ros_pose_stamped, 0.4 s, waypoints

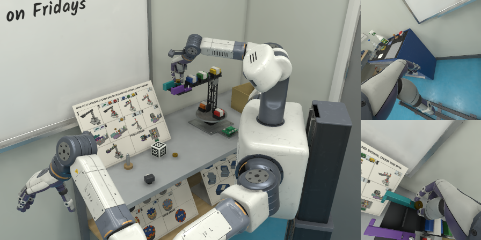R 445 -657 295, 0 0 -100, 67 -74 0, 3, tips 5 34 125, 27 59 126, 7 45 69, -10 42 62, -22 41 55. L 599 309 332, 0 0 -100, -100 0 0, 96, tips 15 12 123, 21 -106 124, 4 -106 125, -13 -107 122, -28 -104 102. Base. Camera 121 1047 1039, 16 -86 -48, -98 -19 1
right_pose: {position: {x: 0.4455, y: -0.6572, z: 0.2949}, orientation: {x: 0.934, y: 0.357, z: -0.001, w: 0.002}}
right_gripper: {position: 0.0029}
right_thumb: {thumb_x: 0.0046, thumb_y: 0.0338, thumb_z: 0.1249}
right_index: {index_x: 0.0267, index_y: 0.0589, index_z: 0.1258}
right_middle: {middle_x: 0.0069, middle_y: 0.0445, middle_z: 0.0695}
right_ring: {ring_x: -0.0099, ring_y: 0.0420, ring_z: 0.0619}
right_little: {little_x: -0.0220, little_y: 0.0409, little_z: 0.0555}
left_pose: {position: {x: 0.5988, y: 0.3091, z: 0.3318}, orientation: {x: 0.707, y: -0.707, z: 0.000, w: 0.000}}
left_gripper: {position: 0.0960}
left_thumb: {thumb_x: 0.0151, thumb_y: 0.0120, thumb_z: 0.1231}
left_index: {index_x: 0.0211, index_y: -0.1056, index_z: 0.1242}
left_middle: {middle_x: 0.0040, middle_y: -0.1062, middle_z: 0.1253}
left_ring: {ring_x: -0.0125, ring_y: -0.1069, ring_z: 0.1215}
left_little: {little_x: -0.0281, little_y: -0.1044, little_z: 0.1022}
base: {forward: 0.0000, left: 0.0000, turn_left: 0.000}

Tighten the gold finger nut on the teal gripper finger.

right_pose: {position: {x: 0.4456, y: -0.6570, z: 0.2947}, orientation: {x: 0.934, y: 0.357, z: -0.001, w: 0.001}}
right_gripper: {position: 0.0000}
right_thumb: {thumb_x: 0.0165, thumb_y: 0.0432, thumb_z: 0.1218}
right_index: {index_x: 0.0204, index_y: 0.0503, index_z: 0.1218}
right_ring: {ring_x: -0.0099, ring_y: 0.0420, ring_z: 0.0621}
right_little: {little_x: -0.0218, little_y: 0.0409, little_z: 0.0555}
